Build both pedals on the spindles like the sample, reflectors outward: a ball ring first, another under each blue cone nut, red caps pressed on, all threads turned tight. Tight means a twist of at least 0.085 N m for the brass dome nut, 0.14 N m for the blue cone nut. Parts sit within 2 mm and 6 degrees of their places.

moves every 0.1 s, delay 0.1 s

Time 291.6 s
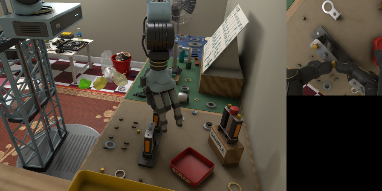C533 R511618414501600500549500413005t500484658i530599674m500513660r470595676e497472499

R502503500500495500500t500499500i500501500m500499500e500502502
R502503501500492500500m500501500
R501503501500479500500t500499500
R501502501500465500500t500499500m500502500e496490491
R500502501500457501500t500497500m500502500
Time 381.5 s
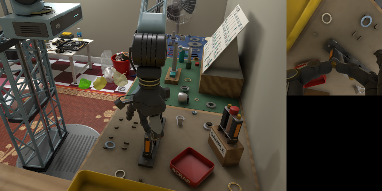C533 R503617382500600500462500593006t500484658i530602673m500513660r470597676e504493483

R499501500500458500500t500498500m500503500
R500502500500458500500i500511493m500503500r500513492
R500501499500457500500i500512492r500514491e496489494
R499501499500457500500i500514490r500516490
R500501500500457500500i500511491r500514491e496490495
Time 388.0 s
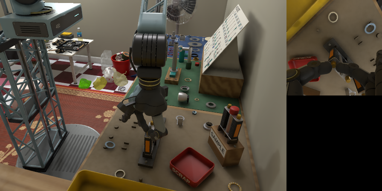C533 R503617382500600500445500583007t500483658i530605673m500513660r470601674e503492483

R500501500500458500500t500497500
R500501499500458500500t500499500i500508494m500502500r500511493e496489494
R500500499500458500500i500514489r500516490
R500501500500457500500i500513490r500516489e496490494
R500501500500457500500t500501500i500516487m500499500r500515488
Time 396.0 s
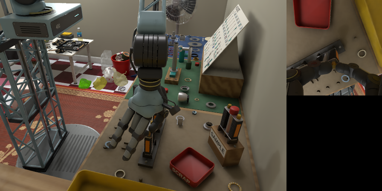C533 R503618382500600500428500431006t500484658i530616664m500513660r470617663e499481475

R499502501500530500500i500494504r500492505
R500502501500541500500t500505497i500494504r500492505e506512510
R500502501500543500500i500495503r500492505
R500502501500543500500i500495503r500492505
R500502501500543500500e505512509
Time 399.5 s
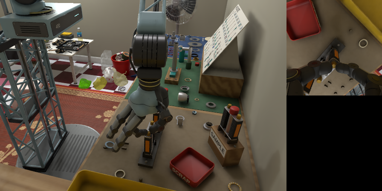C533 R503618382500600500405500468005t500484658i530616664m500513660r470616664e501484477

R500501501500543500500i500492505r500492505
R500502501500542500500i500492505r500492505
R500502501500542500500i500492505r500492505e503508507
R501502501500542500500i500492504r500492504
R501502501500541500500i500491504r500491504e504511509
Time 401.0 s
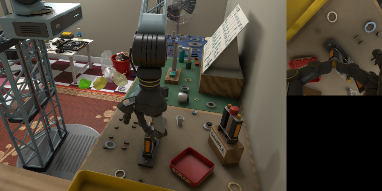C533 R503618382500600500441500581007t500483658i530596676m500514660r470596675e504493483

R499501499500459500500e497491495
R500501500500459500500t500499500i500505497r500505497
R500501500500458500500i500515491r500515491e497491495
R500500499500457500500i500519488r500519488
R500501499500457500500i500519488r500519488
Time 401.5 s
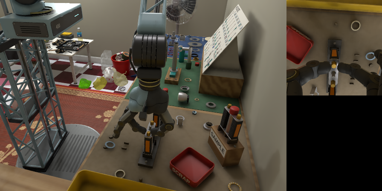C533 R503618382500600500401500516012t500481658i530602672m500517660r470602672e502488480

R500501500500457500500t500504500i500515489m500496500r500515489e495488494
R500500500500457500500t500505500i500509493m500495500r500509493
R500501500500457500500t500505500m500495500e495488494
R500501499500468500500t500499500m500498500
R500501500500485500500t500501498i500499500m500497498r500499500
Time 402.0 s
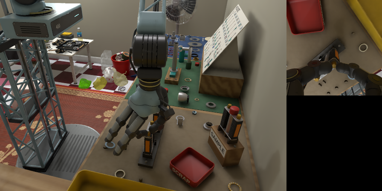C533 R503618382500600500419500441006t500484659i530624658m500513661r470624658e500483476

Rt500502498i500495505m500495497r500495504
Rt500503498i500493506r500493506
Rt500504498i500493506m500494497r500494505
R500502500500511500500i500492506r500492506
R500501500500529500500t500505497i500492506m500493496r500492506e504508507
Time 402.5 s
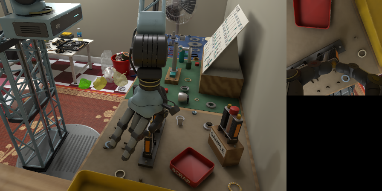C533 R503618382500600500428500431006t500484658i530618663m500513660r470618662e499481475

R500501501500540500500i500492505m500492496r500492505
R501501501500543500500i500492505r500492505e505511510
R500501501500543500500i500492505r500492505
R500502501500543500500i500492505r500492505e505512509
R500501501500543500500i500492504r500492505
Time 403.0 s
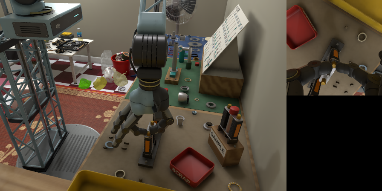C533 R503618382500600500401500490006t500484658i530606670m500513660r470607670e501487479

R501501501500542500500r500492504
R501501501500542500500i500496502e503509507
R500501501500542500500i500496502
R501501501500542500500r500497501
R501501501500541500500e503509506
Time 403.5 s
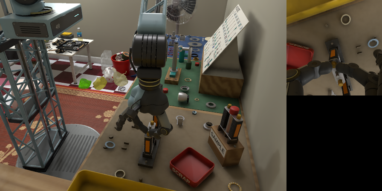C533 R503617382500600500422500563006t500484658i530598675m500513660r470597675e503492482

R501501501500541500500
R501501501500542500500e503509506
R500502500500529500500t500503498m500495497
R500502500500497500500t500501500m500499500
R501502500500470500500t500499500m500501500e498493497
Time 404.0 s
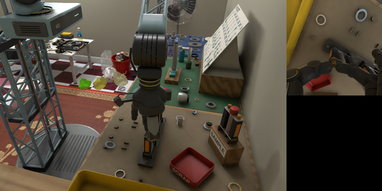C533 R503617382500600500479500598006t500484658i530595676m500513660r470594676e505496485

R500501499500459500500
R499501500500458500500t500499500m500502500e497490496
R499501500500458500500t500498500m500502500
R499501500500458500500m500503500e497491496
R500501499500458500500t500498500m500502500
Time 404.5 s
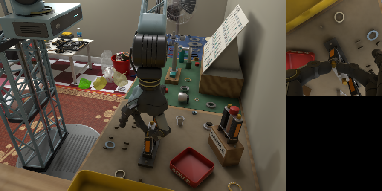C533 R503618382500600500430500572008t500483658i530595676m500514660r470594676e503492483

R500501500500458500500t500499500i500514492r500514493e497491495
R500500499500458500500i500517491r500517491
R500500499500458500500i500517490r500517490e496489494
R500501500500457500500t500502500i500519486m500499500r500520486
R500501500500457500500t500505500m500495500e496489494
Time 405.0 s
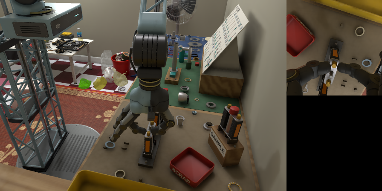C533 R503618382500600500400500494012t500481658i530611668m500516660r470610668e502487479

R500501500500457500500t500505500
R500502499500460500500t500505500m500495500e495489493
R500501499500475500500t500500499m500499499
R500501500500495500500t500501498i500499501m500496497r500500499
R500502501500518500500t500503497i500493506m500493496r500497503
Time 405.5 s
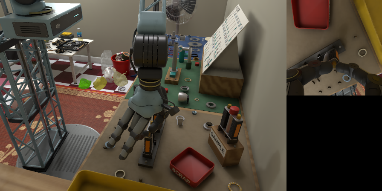C533 R503618382500600500427500432006t500484659i530624657m500513661r470623658e499482476

R499501501500535500500m500494497r500494505e505510509
R500501501500542500500t500504498i500492506m500493497r500493505
R501501501500543500500i500492506r500493506
R500501501500543500500i500492506m500492496r500492506e504510508
R500501501500543500500i500492505r500492505
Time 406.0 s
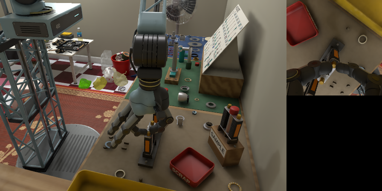C533 R503618382500600500403500474005t500484658i530616664m500513660r470615665e501486479

R501501501500543500500t500505497i500492505r500493505e504510508
R501502500500543500500i500492505r500495503
R501502500500543500500t500505497i500492505r500495503e503508507
R500501500500543500500i500493504r500499501
R500501500500542500500r500498501e503509507
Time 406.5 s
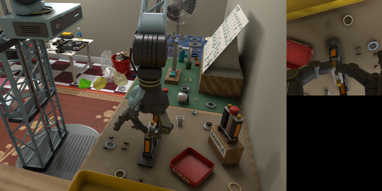C533 R503618382500600500418500557006t500484658i530603673m500513660r470605672e503492482

R500501500500542500500
R500501500500539500500i500498501r500500499e503509507
R500502500500525500500i500498501r500499500
Rr500497501
Rr500494503
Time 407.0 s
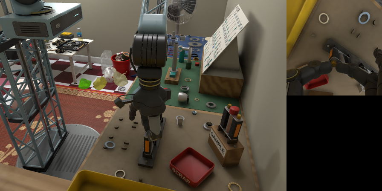C533 R503617382500600500472500596006t500484658i530598675m500513660r470603672e505496485

hold
Rt500504498i500499500m500494497
R500502500500498500500t500501499m500498499r500501499
R500502500500496500500t500499500i500501500m500501500r500503498
R500502500500495500500i500501500
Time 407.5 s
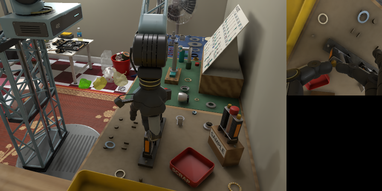C533 R503617382500600500473500596006t500484658i530596676m500513660r470598675e505496485

R499501500500492500500t500498500
R499501499500479500500m500502500
R499501499500466500500t500497500m500503500e498493497
R500502500500460500500
R500502501500459500500
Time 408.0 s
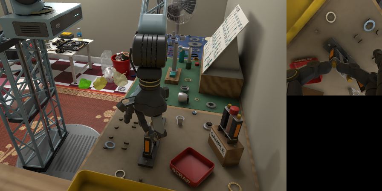C533 R503618382500600500445500583010t500482658i530598676m500515660r470601673e504494484

R499501500500458500500i500512493m500501500r500511494e497490495
R499501499500458500500i500515491m500501500r500515491
R500503500500459500500i500516490r500516489e497492495
R500502499500459500500i500514490r500513490
R499501499500458500500t500501500i500514489m500499500r500511491e496489494
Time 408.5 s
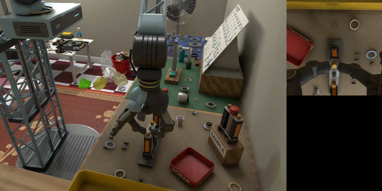C533 R503618382500600500402500522014t500480658i530611668m500517660r470614666e503490481

R500501499500458500500t500505500m500495500
R500502500500458500500e496490494
R500502500500468500500t500505500m500495500
R499501500500485500500t500502498i500499500m500494496r500499501
R499501500500498500500t500508495i500496503m500484490r500494505
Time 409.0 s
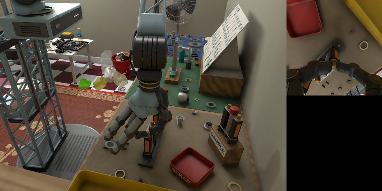C533 R503619382500600500411500455008t500483658i530625657m500515661r470624657e501485477

R500502500500503500500t500514491i500493506m500476483r500493506
R500502501500513500500t500515490i500492506m500475483r500492506
R500502501500529500500t500516490i500492506m500474483r500492506e504508507
R500502501500540500500i500492506r500492506
R500502501500544500500i500492505r500492505e504510508
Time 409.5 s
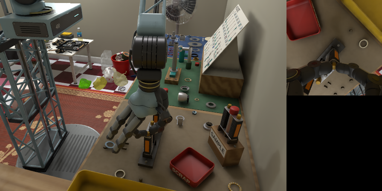C533 R503619382500600500405500467005t500484657i530615664m500513659r470616664e501486478

R500502501500544500500t500516490i500492505r500492505
R500502501500543500500i500492505r500492505e504511508
R501502501500543500500i500492505r500492505
R501502501500544500500i500492505r500492505e503509506
R501502501500544500500i500493504r500492504
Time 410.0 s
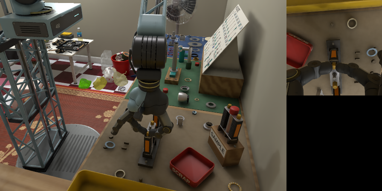C533 R502618382500600500407500537005t500484658i530605671m500513660r470605671e503492481

R501502501500544500500e503509507
R501503501500533500500
R500503500500516500500t500517489i500498500r500497501
R500503500
Ri500498500
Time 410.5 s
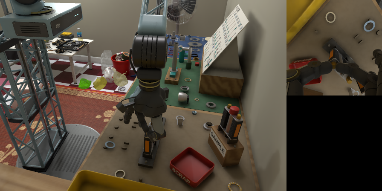C533 R503618382500600500452500587006t500484658i530597676m500513660r470596676e504495483

Rt500516489i500499501m500475483
R501503500500499500500t500508495m500487493
R501503500500497500500t500499500i500501500m500499500
R500503500500496500500m500501500
R500503500500495500500t500499500
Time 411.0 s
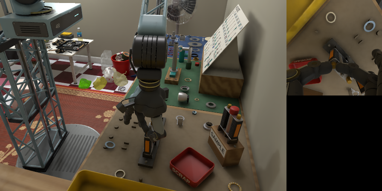C533 R503618382500600500450500587006t500484658i530595676m500513660r470594676e504495483

R500503500500486500500t500499500m500501500e500499501
R500502500500471500500t500498500m500502500
R500502500500461500500t500496500m500503500e498493498
R500501499500458500500t500496500m500503500
R500501500500458500500e497490496
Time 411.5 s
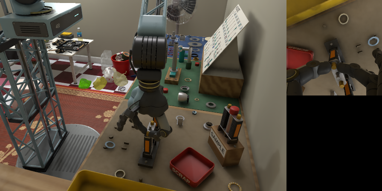C533 R502619382500600500417500556012t500481658i530596676m500516660r470594676e504493482

R500500500500458499500t500500501i500513493m500501500r500514493
R499501499500458500500t500501500i500517490r500520489e496489494
R500500499500457500500t500504500i500526482m500497500r500528482
R501501500500457500500t500506500m500495500e496490494
R500500500500458500500m500495500
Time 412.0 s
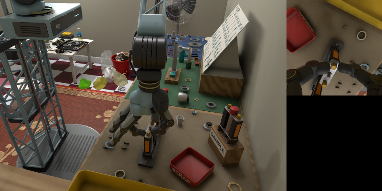C533 R503619382500600500402500480012t500481658i530617663m500516660r470618663e502488479

R500501500500471500500t500504500m500495500
Rt500503497i500500501m500492495r500500499
Rt500509493i500494505m500482489r500496503
R500502500500504500500t500515489i500493506m500475482r500493506e502504503
R499502500500517500500i500492506r500492506e503506505
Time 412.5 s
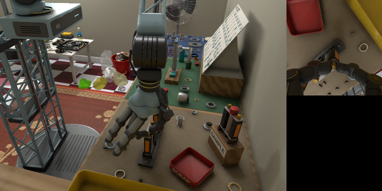C533 R503619382500600500414500450006t500483658i530621660m500513659r470622659e500484477

R499501501500532500500t500517490i500492506m500474483r500492506
R500501501500541500500i500492506r500492506e504510508
R500502501500543500500i500492505r500492505
R500502501500543500500i500492505r500492505
R500502500500543500500t500517489i500492505r500492505e503508506
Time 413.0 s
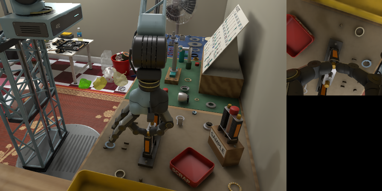C533 R502618382500600500400500510006t500484658i530609669m500513660r470609669e502489480

R500503500500543500500i500492505r500492505e504511508
R501503501500543500500i500492505r500492505
R501503501500543500500e503510507
R501503501500542500500
R501503501500529500500
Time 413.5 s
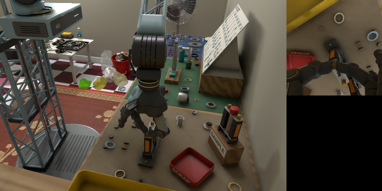C533 R502618382500600500436500577006t500484658i530599675m500513660r470599675e504494483

R501503501500513500500
hold
hold
R500503500500498500500t500514491m500477485
R500503500500496500500t500506497m500489495
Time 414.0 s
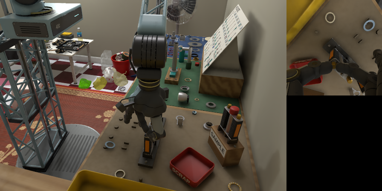C533 R503618382500600500452500588006t500484658i530598675m500513660r470598675e504495484

R500503500500495500500t500499500m500499500
R500503500500492500500m500501500e501502502
R500503500500479500500t500499500
R500503500500466500500t500498500m500502500
R500503500500459500500t500497500m500503500e497491495
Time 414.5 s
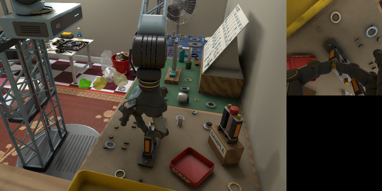C533 R503618382500600500438500579008t500483658i530598675m500514660r470598675e504495483

R500501500500458500500t500496500m500504500
R500501500500458500500t500496500m500503500e497491495
R500500499500458500500t500499500i500505497m500501500r500505497
R500501499500457500500t500501500i500520487m500499500r500520487e497491495
R500501500500456500500t500506500i500526482m500495500r500526482
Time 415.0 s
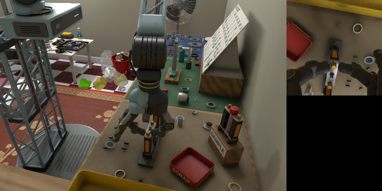C533 R503619382500600500400500506016t500479658i530600674m500518660r470600674e503490480

R500501500500456500500m500495500e496489494
R500501499500462500500t500505500m500495500
R500501500500479500500t500500499m500498498
Rt500506495i500498501m500487492r500498501
R499501500500501500500t500512491i500494505m500478485r500494505
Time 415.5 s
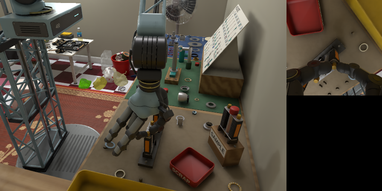C533 R503619382500600500414500449008t500483658i530624658m500514660r470624657e501485477

R500501500500508500500t500514491i500493506m500478485r500492506
R500501500500523500500i500492506m500477485r500492506e503507506
R500501500500536500500t500516491i500492506m500476485r500492506
R500502501500542500500t500516490i500492506m500475484r500492505
R500502501500543500500t500516490i500492505r500492505e504510508
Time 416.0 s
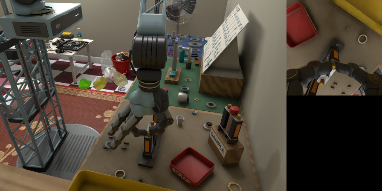C533 R503619382500600500403500477006t500484657i530614666m500513659r470614665e502487479

R500502501500543500500i500492505m500474483r500492505
R501503501500543500500i500493504r500492505e504511507
R500503501500544500500i500493504r500492505
R500503501500544500500i500494503r500491504e503510507
R501503501500543500500
